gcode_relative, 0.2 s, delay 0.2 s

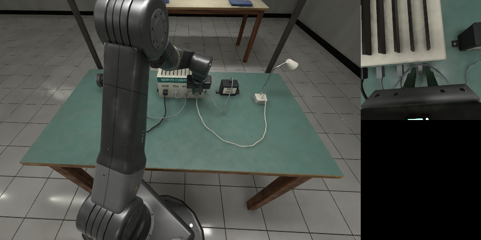R 244 -601 889, 23 -29 -93, -78 -63 0, 25. Camera -118 -61 1421, 43 -48 -76, -75 -66 0

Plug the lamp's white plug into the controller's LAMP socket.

G91 G1 X-13.7 Y17.8 Z29.9
